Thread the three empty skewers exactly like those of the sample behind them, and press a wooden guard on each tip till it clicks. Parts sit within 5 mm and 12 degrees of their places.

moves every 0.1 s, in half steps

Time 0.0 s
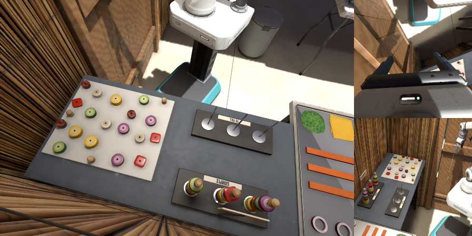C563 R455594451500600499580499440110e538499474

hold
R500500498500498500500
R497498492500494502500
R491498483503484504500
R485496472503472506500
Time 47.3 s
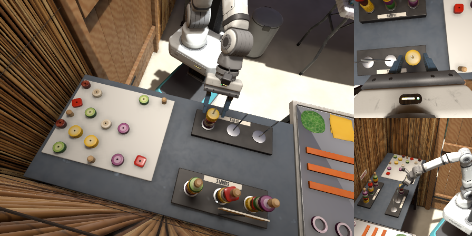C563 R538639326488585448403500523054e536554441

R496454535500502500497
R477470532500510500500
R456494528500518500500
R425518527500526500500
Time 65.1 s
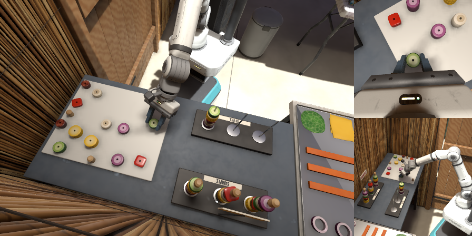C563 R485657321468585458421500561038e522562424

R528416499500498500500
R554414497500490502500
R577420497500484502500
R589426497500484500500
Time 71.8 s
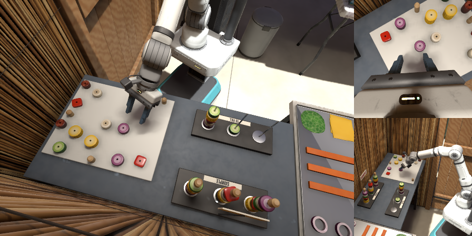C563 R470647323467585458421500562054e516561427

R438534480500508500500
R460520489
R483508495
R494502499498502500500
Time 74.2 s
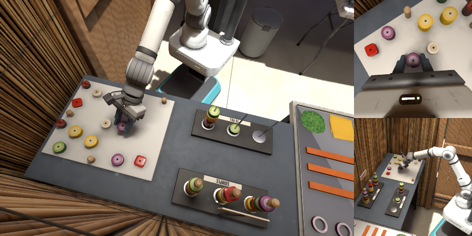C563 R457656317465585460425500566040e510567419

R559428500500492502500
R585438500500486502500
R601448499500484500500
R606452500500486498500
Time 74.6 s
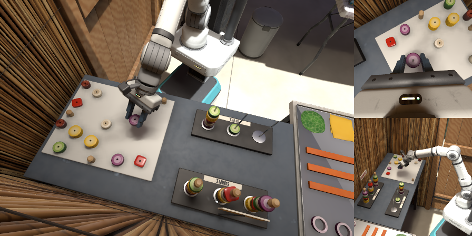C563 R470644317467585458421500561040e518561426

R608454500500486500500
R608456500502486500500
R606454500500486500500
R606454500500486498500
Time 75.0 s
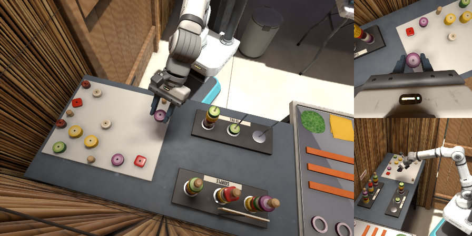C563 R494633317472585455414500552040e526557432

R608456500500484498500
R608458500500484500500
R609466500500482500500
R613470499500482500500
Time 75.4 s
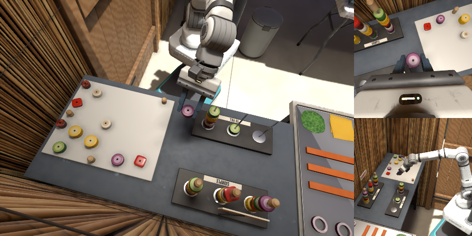C563 R516625317477585452409500542040e532555437

R613478499500484500500
R613484499500486498500
R616492501500488498500
R616498501500488498500
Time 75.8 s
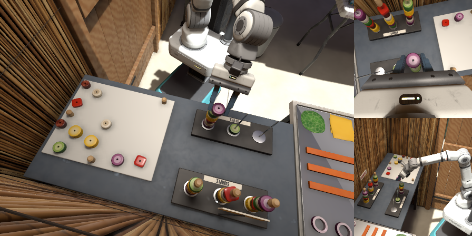C563 R539621318483585450405500532040e537555438

R609506500500488500500
R597508500502488500500
R573508502502490500500
R549506500
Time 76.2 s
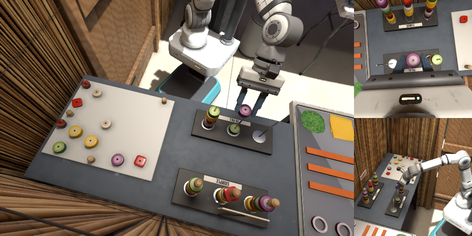C563 R559623318486585449403499525040e543556436

R522502500500496498500
hold
hold
hold
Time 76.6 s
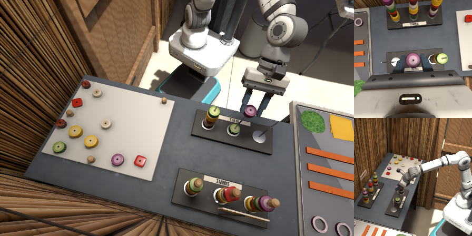C563 R562623318488585449403500523040e543556436

R500500500
R500504500
R500508500
R500516500
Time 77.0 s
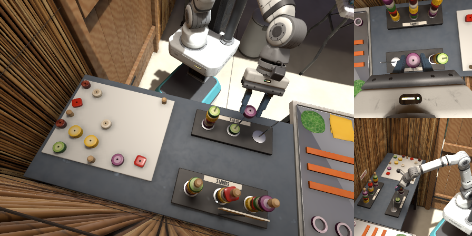C563 R562624318488585449403500523040e544556436

R500522500
R500534500
R500550500
R500572500
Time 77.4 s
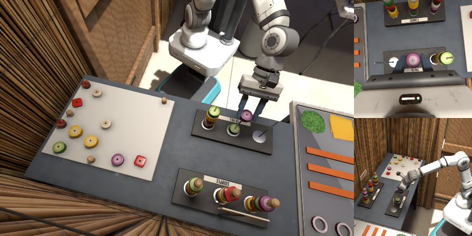C563 R562633318488585449403500523040e544557434

R500590500
R500594500
R500586502
R500564502
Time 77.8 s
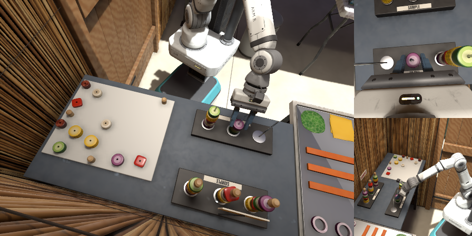C563 R562649318488585449403500523040e545559429

R500542502
R500522500498500500512
hold
hold
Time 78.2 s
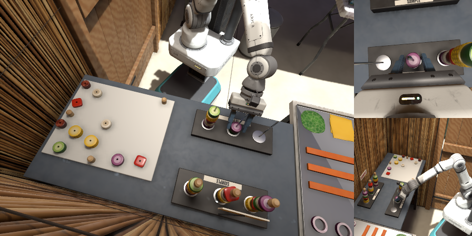C563 R562655318488585448403500523051e546560427

hold
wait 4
R502488514
R507472529
R510452549
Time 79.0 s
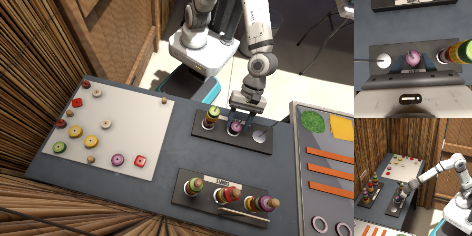C563 R563652321488585448403500524052e546559430

R508440558500500500504
R484432551502504500500
R456430538502508500500
R427428522500512500500
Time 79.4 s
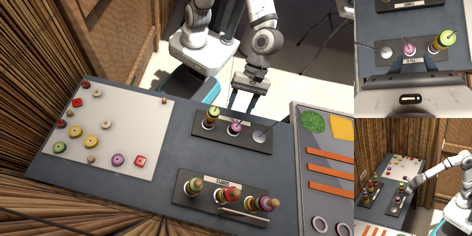C563 R560639330486585449403500526056e542554442

R411430515500512500500
R398436509500512500500
R391446502500512502500
R386462497500514502500
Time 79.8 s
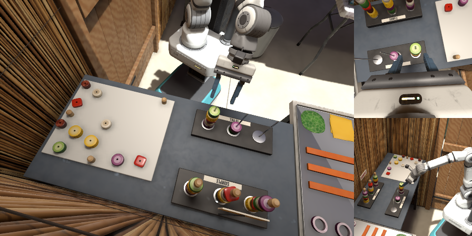C563 R540627332482585450406500534056e536551450

R383478491500514500500
R382496483500516500500
R381510478500518502500
R386524473500518502500
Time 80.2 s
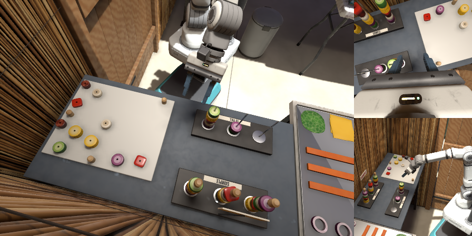C563 R516625329477585452410500544056e532552448

R387534470500516500500
R389538470500514500500
R389538470500512502500
R389538468500512502500
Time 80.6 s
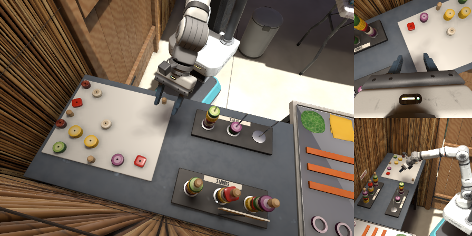C563 R494632323473585455415500552056e526555437

R389538470500514500500
R389538470498514500500
R389538470498514502500
R391538470500514502500
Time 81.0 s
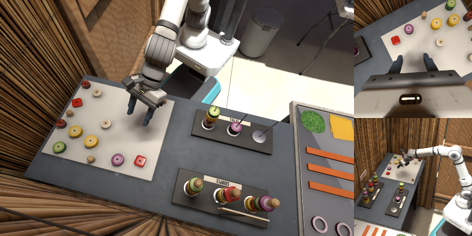C563 R471640317468585458420500560056e517561426

R391540470500512500500
R389538470500512500500
R389536470498514502500
R396536471498514502500
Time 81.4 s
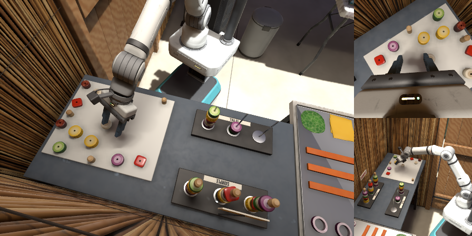C563 R449648310465585461426500567056e506571415

R406534473498512500500
R428524482500508500500
R451514488
R479504493500502502500
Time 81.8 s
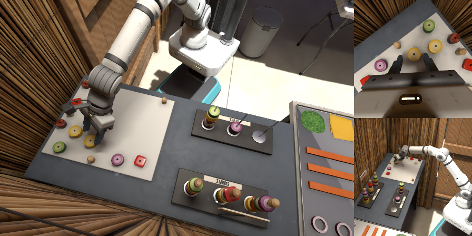C563 R433653306463585463430500572056e498581408

R491502497
hold
hold
hold
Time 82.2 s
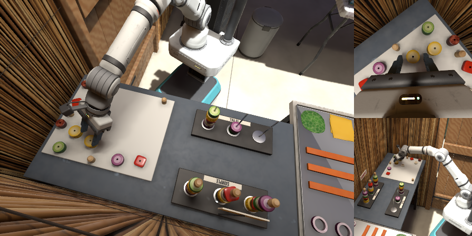C563 R432654306462585464431500572056e497582407

R497508494
R492520491500500500497
R488532490
R490534491
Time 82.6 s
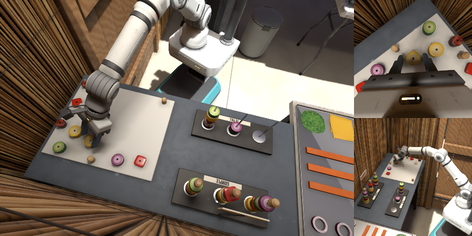C563 R431657304462585464431500572053e496584405

R495532495498500500497
R498524498
R500510500500500500497
R500502500
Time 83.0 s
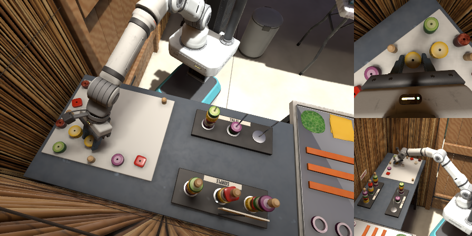C563 R430662304462585463431500572047e495586404

R502500500500500500497
hold
R500498500500500500497
hold
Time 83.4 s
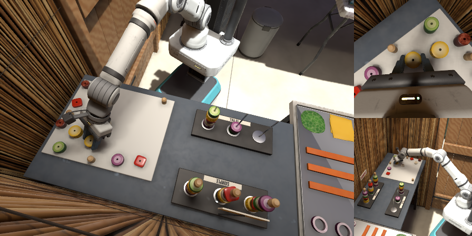C563 R430662303462585463431500572042e495586404

R500500500500500500497
R503492504
R506478511
R515454520
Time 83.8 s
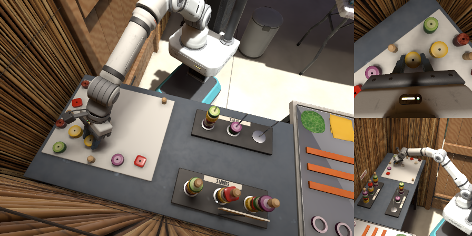C563 R431661304462585463431500572040e496585405

R529434528500500500497
R553430528500496500500
R581444521500490500500
R601458511500486500500
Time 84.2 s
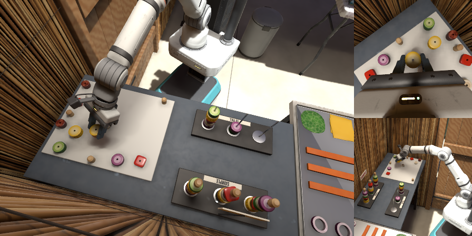C563 R438649309462585462429500571040e503575412

R609466508500486500500
R611468508500486500500
R613468507500486500500
R612468505502486498500
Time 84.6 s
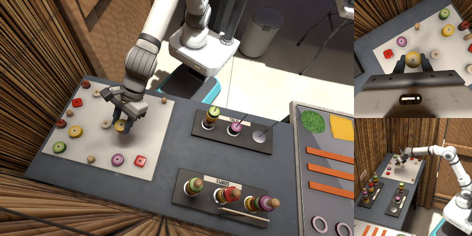C563 R460642311466584459423500563040e513566419

R610470506502486498500
R610470506500486500500
R613470507500486500500
R613468507500486500500
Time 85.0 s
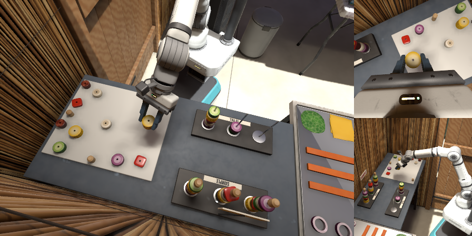C563 R486635312471584455416500555040e522561426

R611470508502486498500
R610470506500484498500
R610470506500484500500
R611470508500486500500
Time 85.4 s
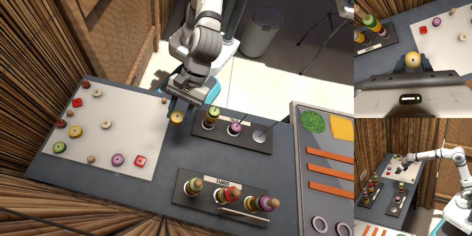C563 R508629314476585453411500545040e530557432

R613470507500486500500
R613470507500484498500
R613472507500480498500
R613478507500480500500
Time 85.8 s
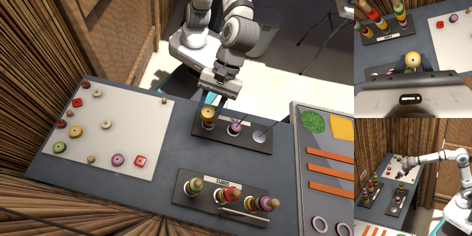C563 R531623315481585450406500535040e535555436

R615486509500484500500
R611496510502490500500
R605504509502492498500
R585510508500492498500
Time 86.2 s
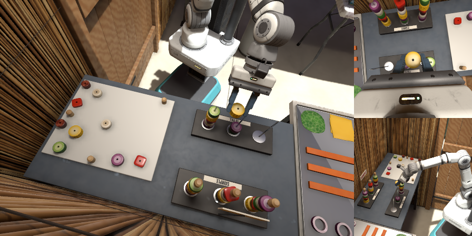C563 R553622317485585449404500527040e541556437

R560508506500492500500
R533506505
R514502502
R504500499500500498500
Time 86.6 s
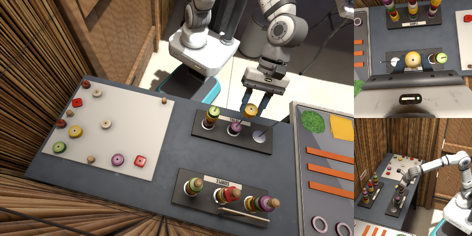C563 R562623318487585449403499524040e544556436

hold
hold
R500506500
R500512500
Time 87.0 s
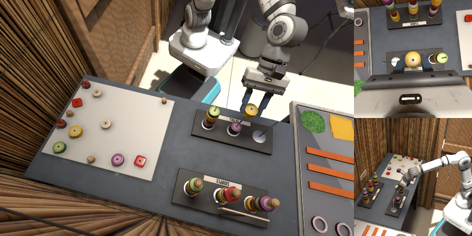C563 R562624318488585449403500524040e544556436

R500518500
R500524500
R500536500
R500550500
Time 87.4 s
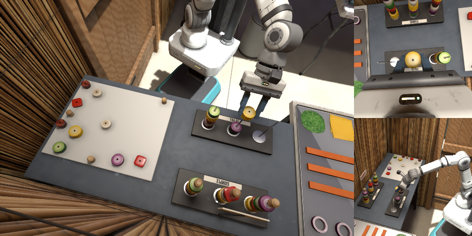C563 R562629318488585449403500524040e544556435

R500570500
R500584500
R500582500
R500566500
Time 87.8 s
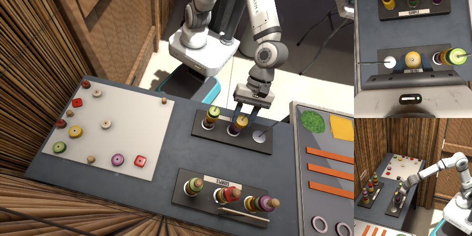C563 R562642318488585449403500524040e545558431

R500542500
R500528500500498500514
hold
R500502502500500500500
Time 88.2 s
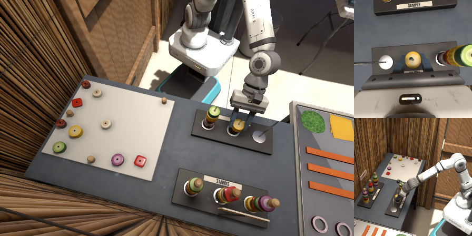C563 R562651318488585449403500523040e546560429

hold
R500500500
hold
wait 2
R503488516
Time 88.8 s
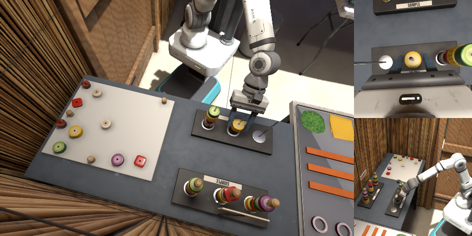C563 R562651318488585449403500523054e546560428

R508478533
R514460557498502500500
R516454570500502500496
R506456572500504500500
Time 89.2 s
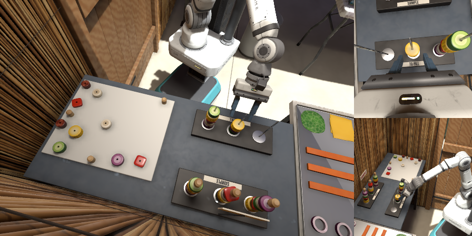C563 R564644328487585448403500524054e544555438

R492466560
R478482536502504500500
R467492520502506500500
R449500513500508500500
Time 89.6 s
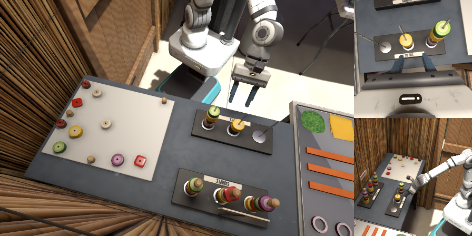C563 R562639336486585449404500526050e541552447

R430502516500508500500
R406502518500510500500
R389504515500512502500
R382506508500512502500
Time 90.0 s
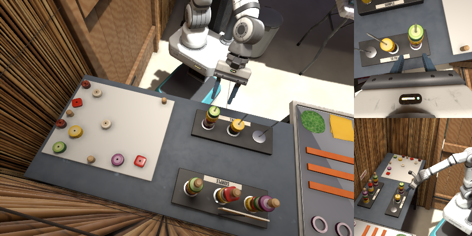C563 R543640340482585450406500534050e537551452

R381510502500514500500
R379512494500518500500
R381514490500520502500
R382514483500520502500
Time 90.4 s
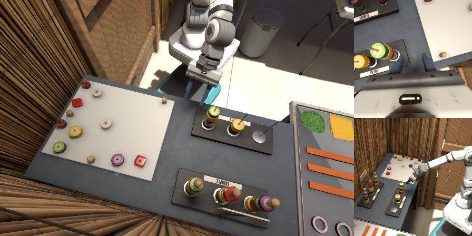C563 R519642339477585452410500544050e533551450

R383514477500518500500
R382516475500516500500
R382518475500514502500
R383516477500514502500
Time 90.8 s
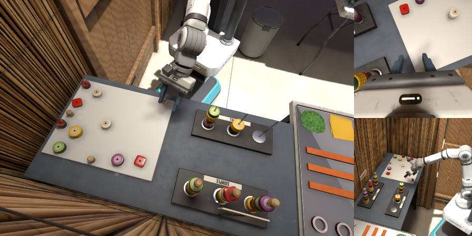C563 R495646334472585456416500554050e527554442

R383516477500516500500
R383516477500516500500
R385516477500516502500
R384516475498516502500
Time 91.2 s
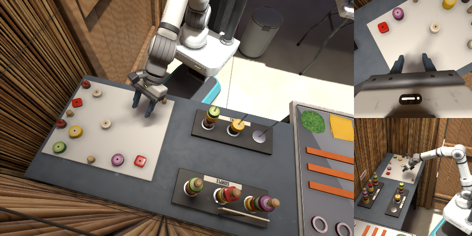C563 R471649329467585459422500563050e519558432

R385516477498516502500
R389514478500514500500
R399514480500512500500
R424510484500510502500
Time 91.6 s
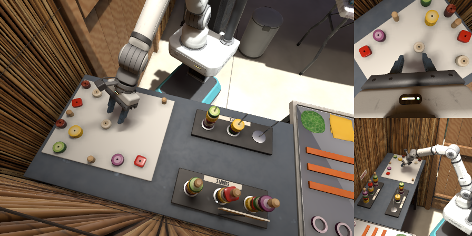C563 R449652325464585463429500570050e508565423

R450506490498508502500
R477500496
R492500499
hold
